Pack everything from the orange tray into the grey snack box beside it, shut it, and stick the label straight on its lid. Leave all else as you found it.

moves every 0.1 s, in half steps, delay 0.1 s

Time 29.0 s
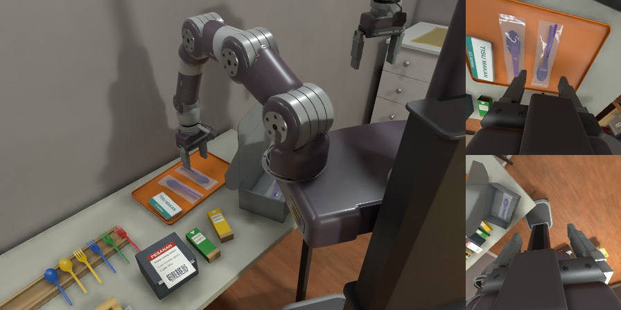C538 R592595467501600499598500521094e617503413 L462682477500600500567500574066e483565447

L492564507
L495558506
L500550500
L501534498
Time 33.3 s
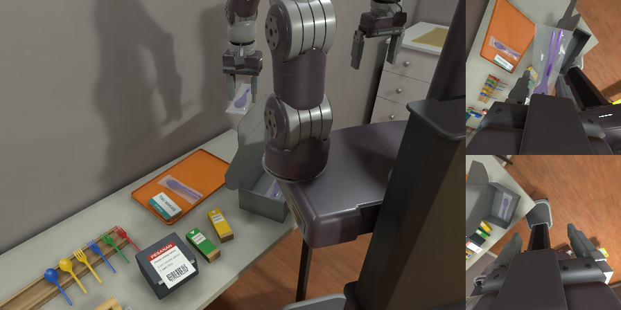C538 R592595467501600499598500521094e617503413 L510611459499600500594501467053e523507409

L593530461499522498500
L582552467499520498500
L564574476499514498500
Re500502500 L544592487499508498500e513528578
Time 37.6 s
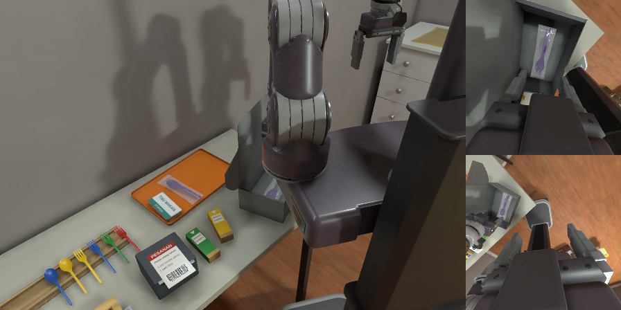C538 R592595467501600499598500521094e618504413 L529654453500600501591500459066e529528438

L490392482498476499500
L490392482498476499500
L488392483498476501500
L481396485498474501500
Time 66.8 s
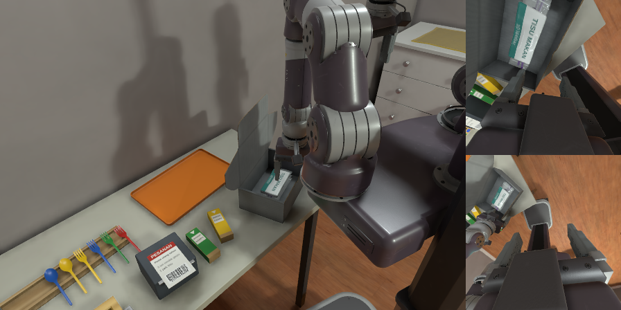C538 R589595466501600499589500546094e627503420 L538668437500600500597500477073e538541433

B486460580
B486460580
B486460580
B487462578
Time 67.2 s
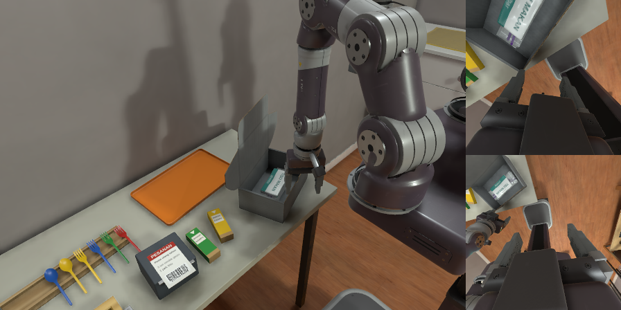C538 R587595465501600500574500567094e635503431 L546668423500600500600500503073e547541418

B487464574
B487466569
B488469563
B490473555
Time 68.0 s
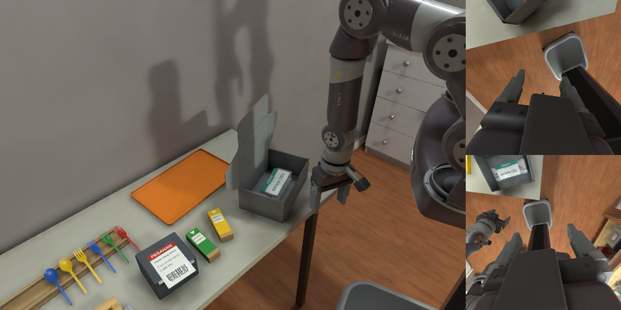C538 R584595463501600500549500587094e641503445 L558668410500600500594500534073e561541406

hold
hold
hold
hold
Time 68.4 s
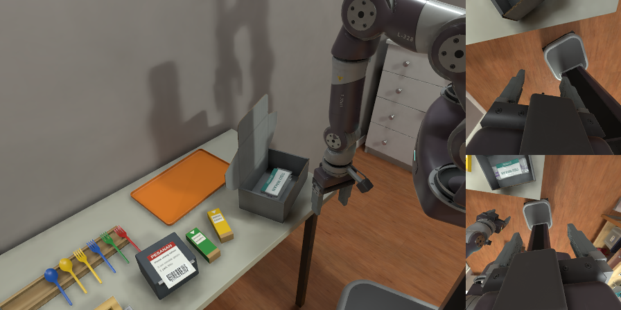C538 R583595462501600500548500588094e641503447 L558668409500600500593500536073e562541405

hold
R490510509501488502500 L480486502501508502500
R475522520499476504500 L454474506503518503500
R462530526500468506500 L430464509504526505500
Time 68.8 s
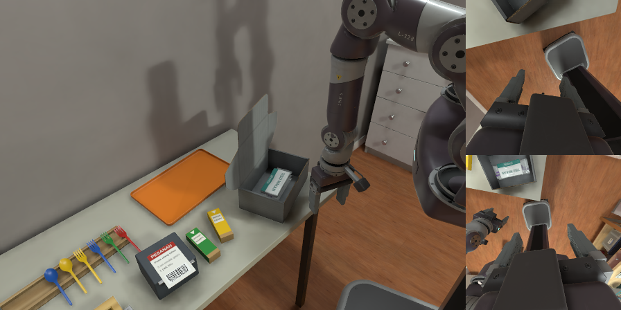C538 R581597465500600499540501592094e637504448 L554665410499600501595501530073e560538403

R458532527500464506500 L415460509504530507500
R459534529500462506500 L409456509502532508500
R461532529500464508500 L411454510502534506500
R461532529500464508500 L413454510504534505500
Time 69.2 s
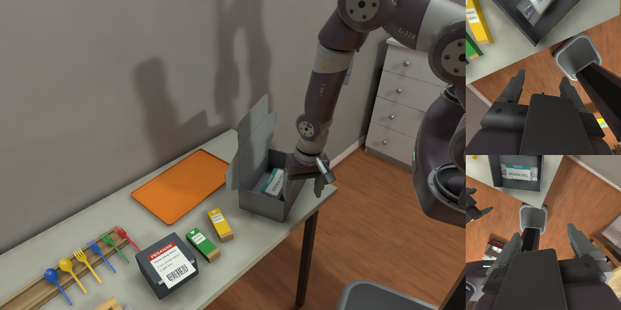C538 R573604470496600498518503598094e630506451 L537657412495600504599504510073e557534397

R461532531500462508500 L413454510507532502500
R461534529500462508500 L417458511512532498500
R459534529502462508500 L420460512516532497500
R459532529502464508500 L420460512516532499500
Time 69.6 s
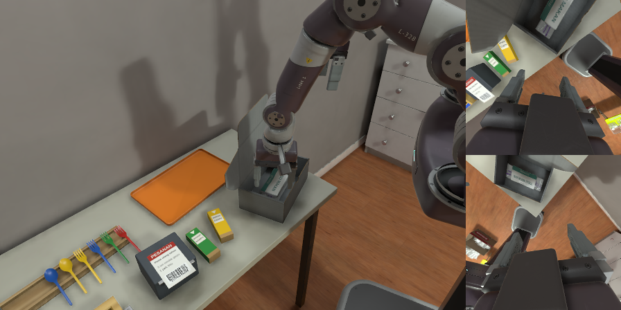C538 R563612477492600495487503599094e618511458 L517647415498599513599504483073e552532389

R459532531502464508490 L415462516513532502480
R461534531502462508500 L414478526510532505500
R461534531502462508486 L417492536509532508479
R459534531503464510500 L431502534509526508500
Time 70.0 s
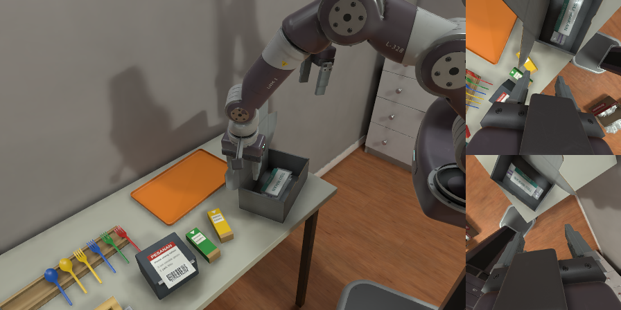C538 R554620484489599493460502592074e609518464 L498642420500598521592508461040e544538387

R459532531503464510491 L449506526506520506500
R461532529503464510500 L476504516
R463532528503464510491
R463532528505464509500 L504498501502500501500
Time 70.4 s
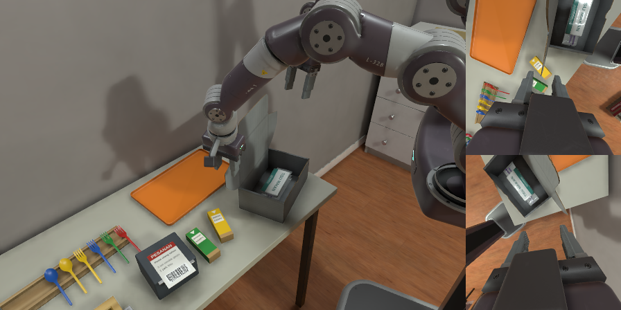C538 R545627490485598491437497578056e601525470 L491643424500597523587512453040e541543388

R461532529505464509490 L504500499
R459532529505464509500 L501500498500500500500
R461532529503464510494
R466528525503468510500
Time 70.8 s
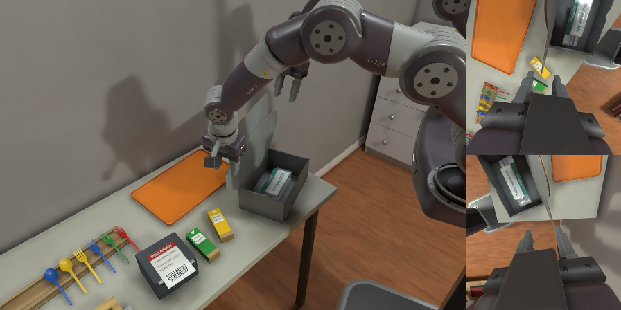C538 R536634496482598488419492558040e594535476 L491643424499597524587512453040e541543388

R473522521502474508500
R485512511502484506500
hold
hold
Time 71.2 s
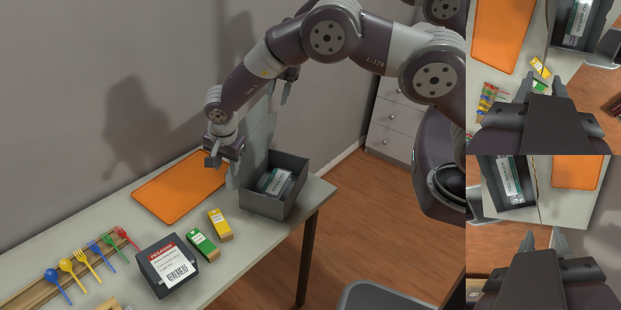C538 R532638499480597487412488547040e592540479 L491643424499597524587512453040e541543388

hold
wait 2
R502496499
hold
R504496499
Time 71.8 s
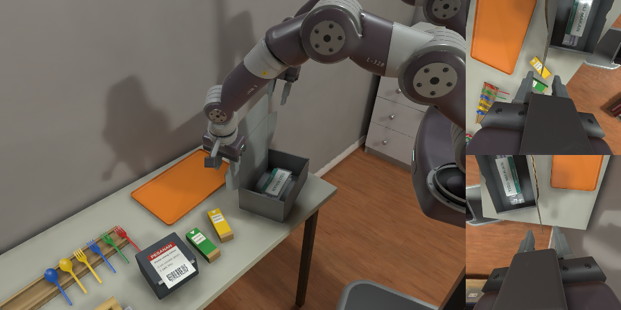C538 R532638499479597487413488547040e592540479 L491643424500597524587512453040e541543388

hold
hold
hold
R500520492498500492496 L502520506496500493496
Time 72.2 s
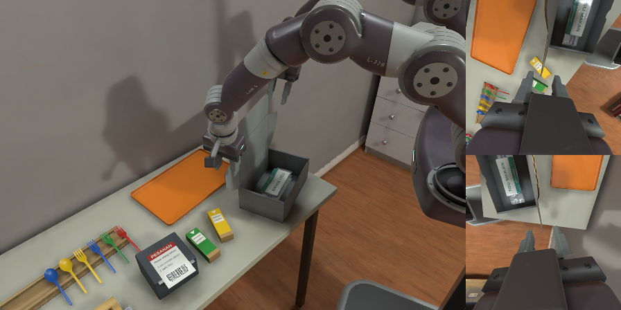C538 R532638499479597487413488547040e592540479 L491643424500597524587512453040e541543388

R498542486493500485488 L502544512492500488489
R493554485491502484500 L501558516491500486500
R493552485493502490492 L502556514494500487491
R496546487496500495500 L505548511
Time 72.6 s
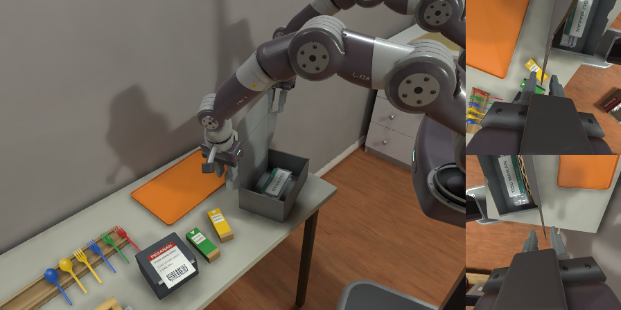C538 R531646497489598482412499548020e587547480 L491653427508598519588502452020e537552391

R499536490 L508538506
R502518493 L507522502
R503504497
hold
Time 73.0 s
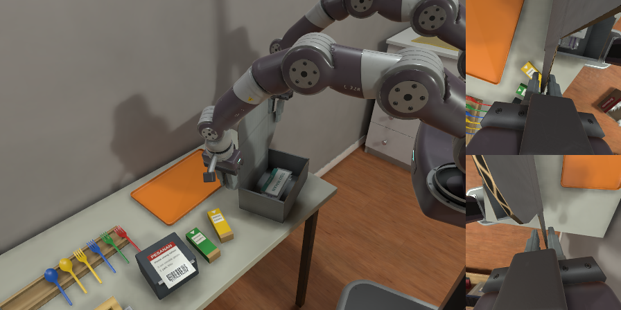C538 R530653495490598482412500548020e585553480 L492660428510598518588500452020e535559394

R502500499500500500486 L502498499500500500493
hold
R502498499
hold
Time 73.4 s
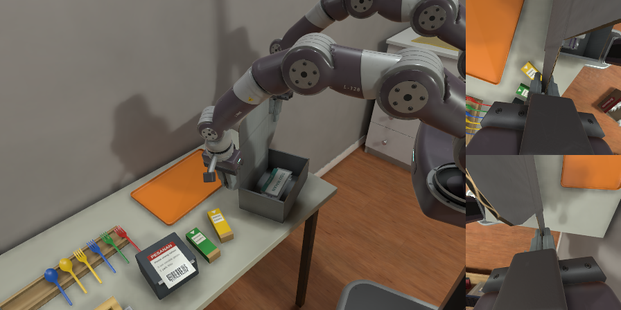C538 R530653495490598481412500548005e584553480 L492660428510598518588500452013e535559394

hold
R502498499500500500497
hold
hold
R505498496500510500507 L505496496500490500500
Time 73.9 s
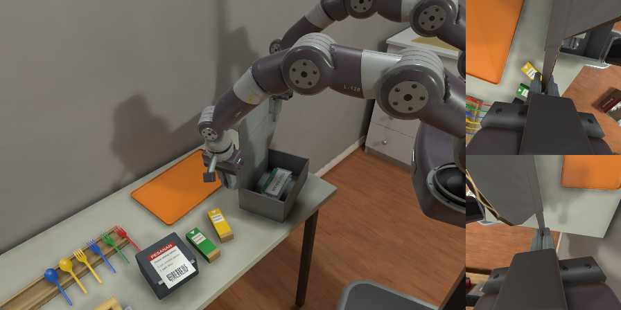C538 R530653495490598481412500548005e584554480 L492660428510598518588500452013e535559394

R509498495500522500500 L511498495500480500500
R512498492500530500500 L519498492500472500500
R514498490500534500500 L522498491500466500500
R512498490500538500500 L523498493500462500500
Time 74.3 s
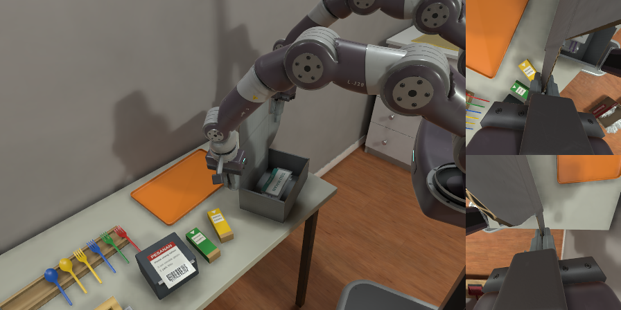C538 R532653494487598484424500564005e586550479 L495660427506598520596500470013e537555393

R512498490500538500500 L524498495500460500500
R511498488500538500500 L522498497500462500500
R510498486500538500500e500480492 L522498497500462500500e509492501
R509498487500538500500 L523498499498462501500
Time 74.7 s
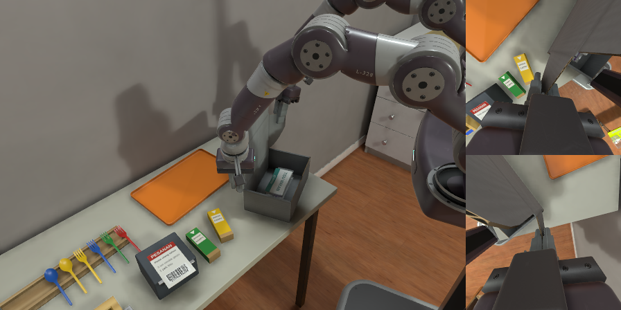C538 R534653492482598489445500583005e587546477 L499660426500598521600500499013e540551393

R507498488498538501500 L523498501498464501500
R507498488498538501500 L524498503497464503500
R506498486500536500500 L522498504495462504500
R506498486502534501500 L522498504495462506500
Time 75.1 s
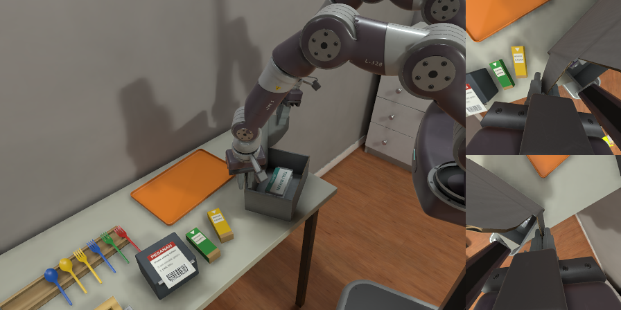C538 R535653489480598494470500595005e587543474 L504660427493598518596502526013e544547395

R507498483504536501500 L520498504495462510500
R507500483504536501500 L521500506497464509500
R505500484505536503500 L521500508502464506500
R505500484504536505500 L521500508506464505500
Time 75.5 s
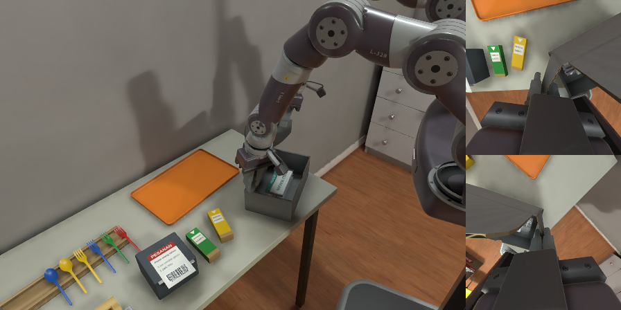C538 R536653486478597503497496600005e587540470 L508660428483598513585507552013e548544399

R505502484502536508500 L522502510509464503500
R507502481499534511500 L522504510514464504500
R507502481498530513500 L522504510518466505500
R507504481496526514500 L522504510521470508500
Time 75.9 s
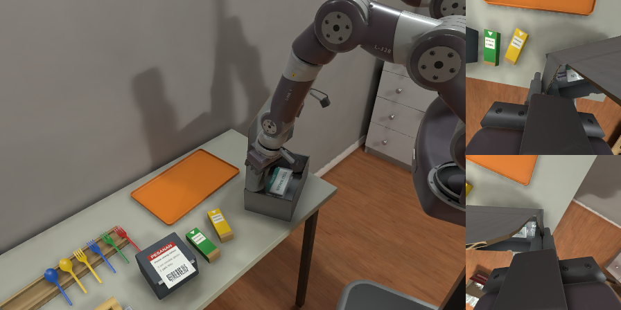C538 R537654483473596509520496598005e587539467 L511661430477596517571505570013e550544401

R505504484495524512500 L520506511522472512500
R506504486495522512500 L518506511520476517500e520512511
R506504486496518514500e503504495 L513506509516478524500e524518516
R508504485496514514500 L512506505515478529500
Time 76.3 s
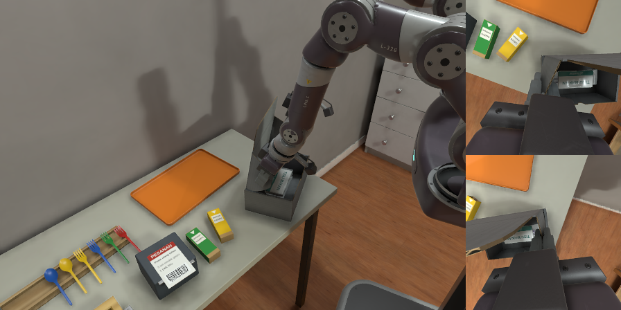C538 R538655480464592512537503593005e588539464 L515663433461588526554500584013e555546403

R506506486496512514500 L511506503517478528500
R507508488502514514500 L511508501518482530500
R507508489508514512500 L509508501518486532500
R508508491512514511500 L509508501518490532500
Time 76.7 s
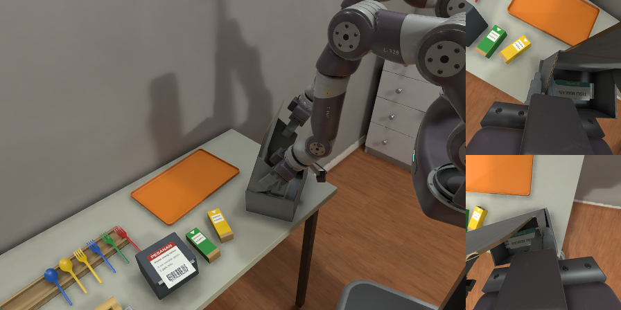C538 R540657478456588517546506589005e587540462 L517664433439574529542499591013e559553409

R510508491514514512500 L509510501519492534500
R508508493514510512500 L506510500519494534500
R511508495512506511500 L506508500516496533500
R509510495508504512500 L506506498513500528500
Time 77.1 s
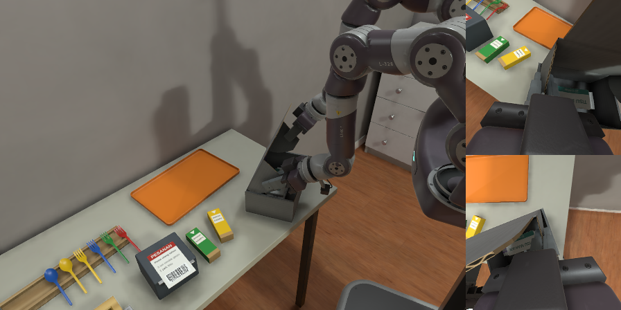C538 R541659477451583528552502585005e585543458 L518666433424556534538496592013e562563413

R509510495509502514500 L505506496509502522500
R509510495509498514500 L503506497508504519500
R511508495508496512500 L501504498508504520500
R509508495507496510500 L501506496510506526500
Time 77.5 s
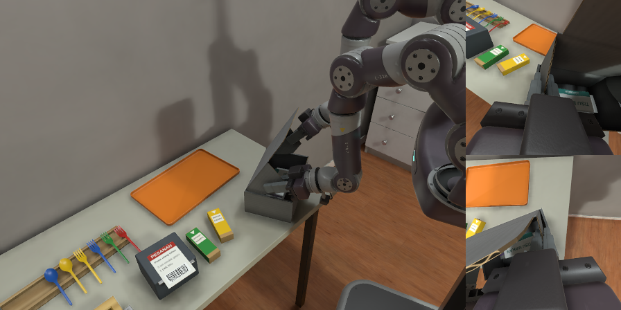C538 R543661476443575533552502586005e583549456 L519668433416539539541496591013e564577415

R505506496507498508500 L501508491509510531500
R503502497 L501508491506510527500
L502504493506508521500
L503502495504506513500
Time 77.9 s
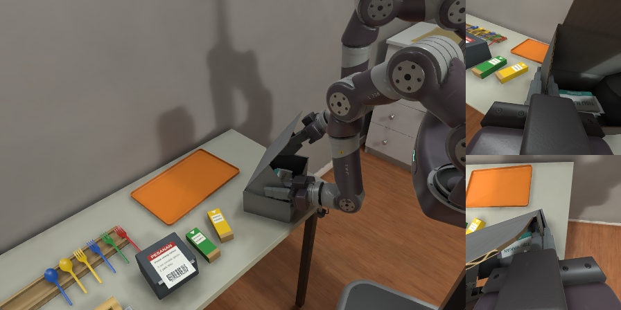C538 R544662475440572534551502586005e582551455 L519670432413520546547499588013e563590413

hold
hold
L502498499500500500496
hold
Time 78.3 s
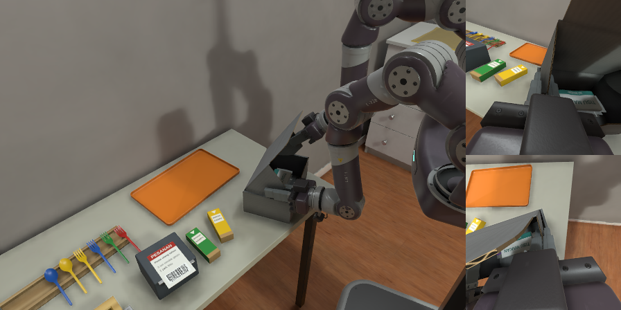C538 R544662475440572534551502586005e582551455 L519670431414517547548500588013e562592412

R502498499501500502500 L502498499500500500497
hold
R500498500501500502538
L502498499
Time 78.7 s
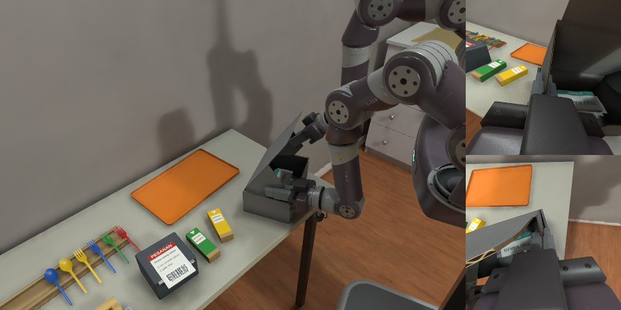C538 R544662475440572534550502586005e582551455 L519670431413517546547501588006e563592413

L502498499502502499497
L502498499502500499505
R502498499
hold
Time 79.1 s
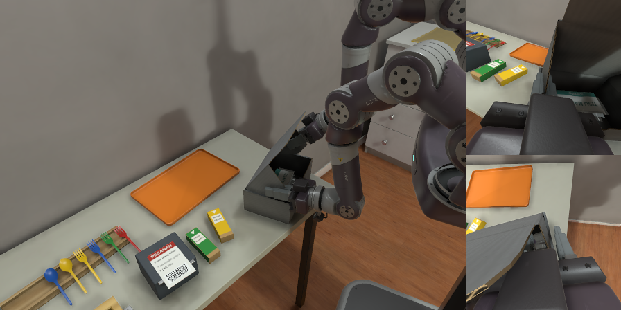C538 R544662475439572534550502586043e582551455 L519670431413518547548500588006e563592413

R504496499
R516482491
R529468485502498499500 L501498498
R536462489501496498500
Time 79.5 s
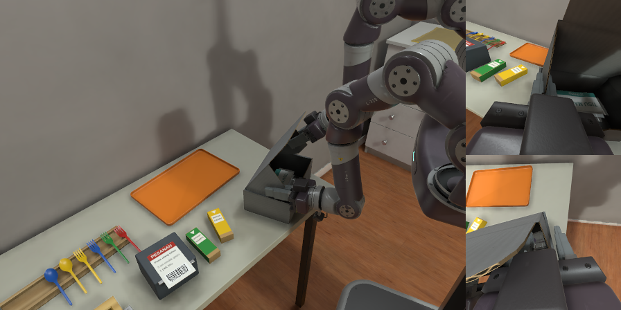C538 R547659474439572534550501587043e584548454 L519670431413518547548500588006e563592413

R540464502503494497495
R547472536504486493500
R549478564505478490495
R538476562508470485500
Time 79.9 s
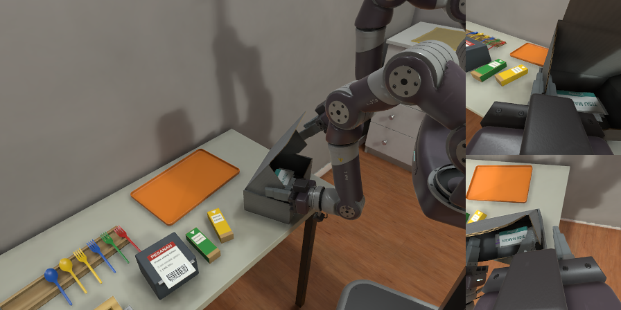C538 R556652480439574530541497591034e591541464 L519670431413518547548500588006e563592412

R521470542510468484496
R504464520510466484500
R495462506509466483500
R492460502511470480500
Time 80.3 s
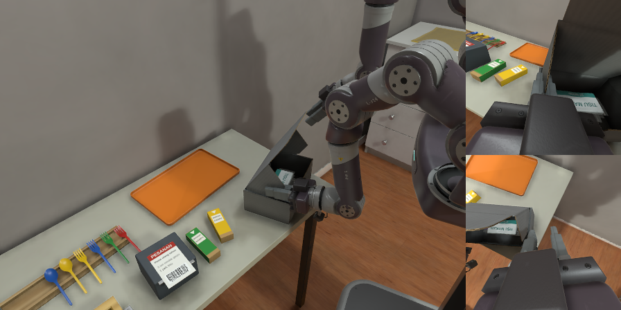C538 R557646486442579520516487598030e600531470 L519670431413518547548500588006e563592412

R493462504514472479500
R494464506518476478500
R494464506520478477500
R492462502516476478500
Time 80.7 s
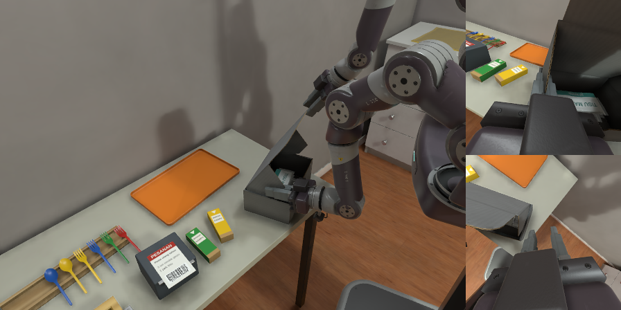C538 R556638488452585520494474596030e605523466 L519670431413518547548500588006e563592412

R492462502512472478500
R492464502510470478500
R489466499509470481503
R488472495506476486500
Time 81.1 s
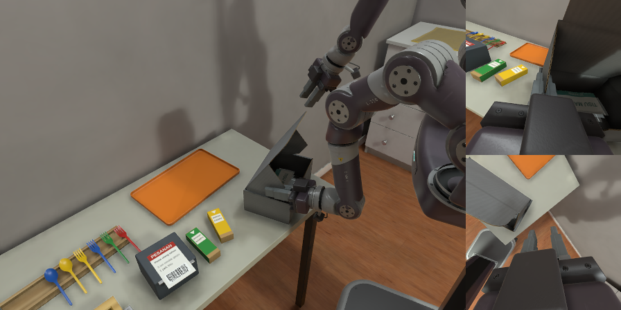C538 R554632488461590518472470591030e608519464 L519670431413518547548500588006e563592412

R489484491503482491500
R490492488501486491500
R488490487500486494500
R485488484500484494507
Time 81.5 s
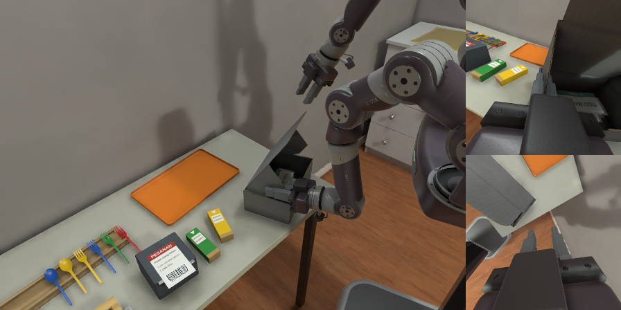C538 R551628486466593515456471585033e608518462 L519670431413518547548500588006e563592412

R472488471501478489500
R458486458500470487506
R451486450496464489500
R450486446494464487507
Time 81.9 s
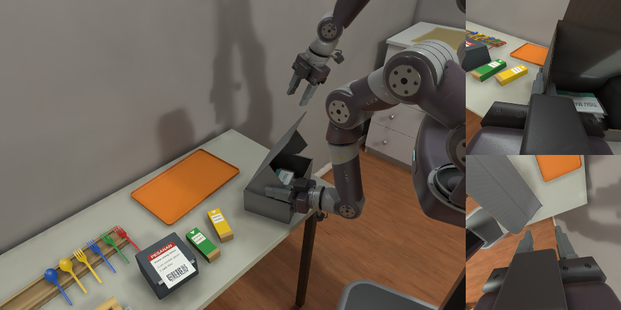C538 R544626480471595509440474576046e605518460 L519670431413518547548500588006e563592412

R450486446496464487500
R450486446498464488507
R453492448502466487500
R459500448505472488500
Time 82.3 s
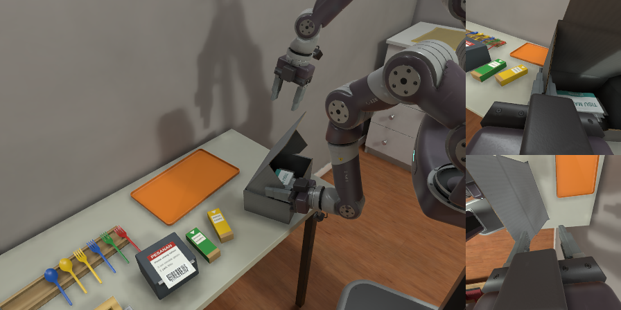C538 R534624469480598501420483558060e599522457 L519670431413518547548500588006e563592412

R473514454504482493500
R488526462501492498500
R498534467
R502532472
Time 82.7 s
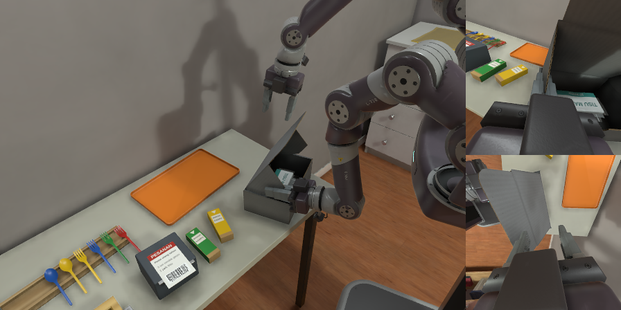C538 R528629459485599501413486548060e591528452 L519670431413518547548500588006e563592412

R503518482
R502504493
hold
hold
R515506493500498500500
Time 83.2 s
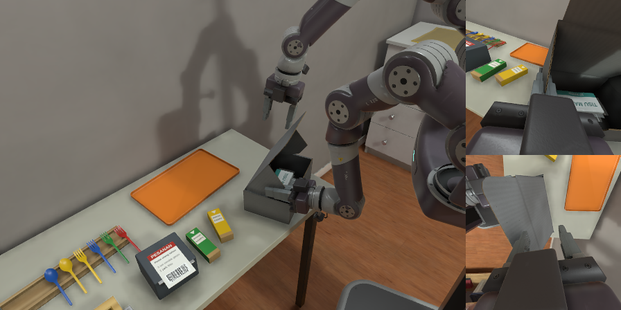C538 R528631457485599501413486548060e590529451 L519670431413518547548500588006e563592412

R529514487500496500500
R536518483500496500500
R537518484500496500500
R531524486
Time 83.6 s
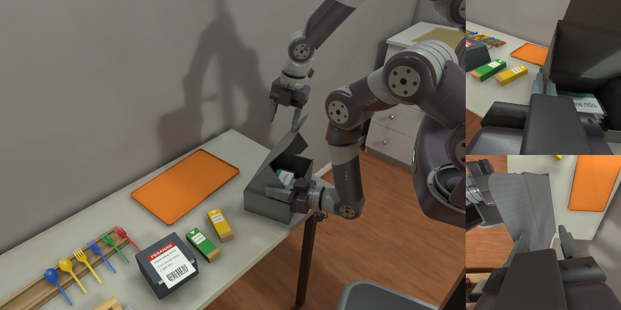C538 R533634455484599501412486546060e591528450 L519670431414517547548500588006e563592412

R528532487
R522538491501498498500
R515540493501498496503
R508544498501500496503
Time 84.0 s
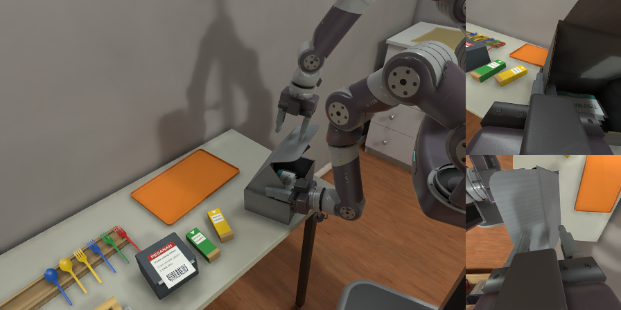C538 R538641452485599501411486544060e590530449 L519670431414516548548500588006e563593412

R502544501501500496505
R493540504499500496500
R486538509499500496504
R483536512
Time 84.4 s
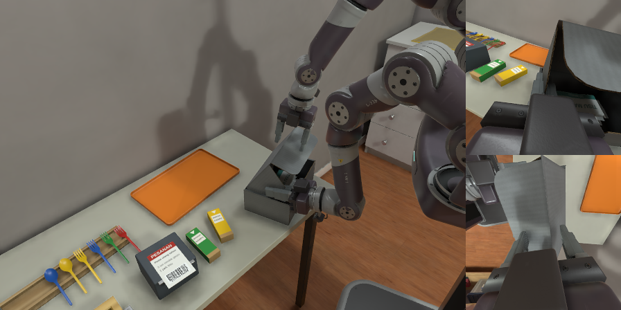C538 R538649453488599500411489544066e586535450 L519670431414517548548500588006e563593412

R485532511
R490520507
hold
hold
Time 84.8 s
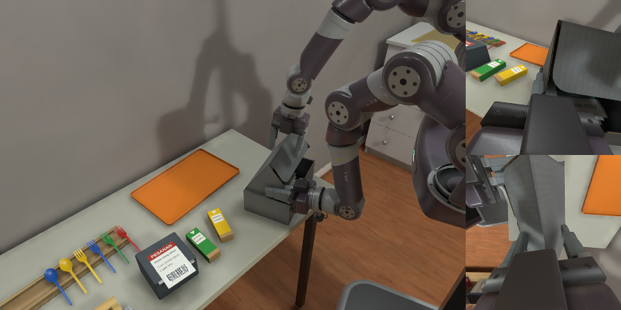C538 R535655455489599500411490544070e582542451 L519670431413517547548500588006e563592412

R501498498501500502495
hold
R500498500500500500495
hold
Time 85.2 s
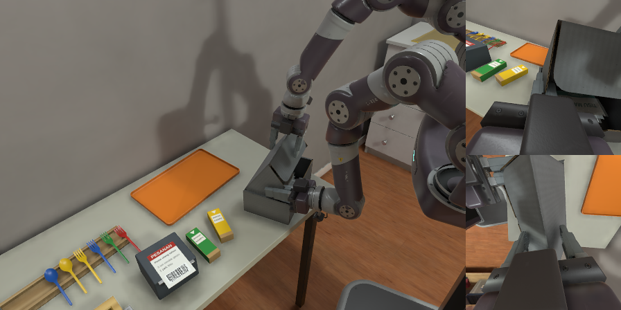C538 R535655455489599500411490544065e582541451 L519670431413518547547500588006e563592412

R500500500500500500495
hold
R501498498501500502495
hold
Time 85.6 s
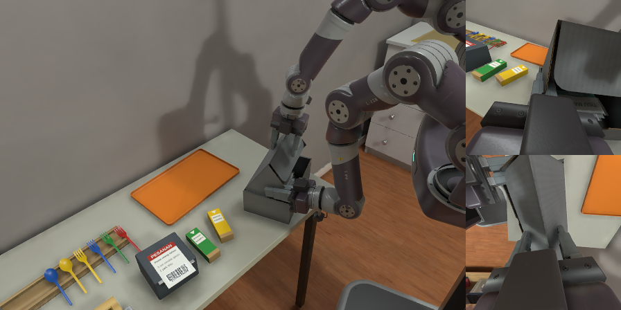C538 R534655455489599501411490544051e582542451 L519670431413518546547500588006e563592413

R501498498500500500495
hold
R502500499
hold
